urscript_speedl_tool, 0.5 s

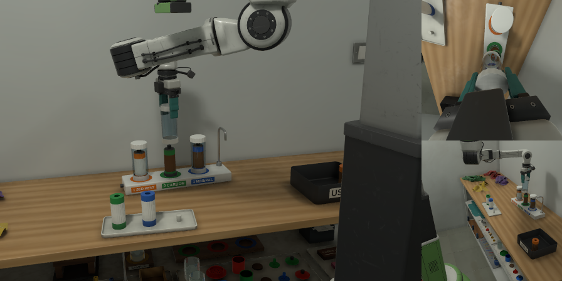R -153 334 1482, 0 100 0, -57 0 82, 58. Base. Camera 613, 0 28 96, 100 2 0

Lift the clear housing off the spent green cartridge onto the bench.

speedl(in_tool([0.030, -0.166, 0.110, 0.01, -0.01, 0.62]), a=5)
rq_move(123)
set_base([0.000, 0.000, 0.000])
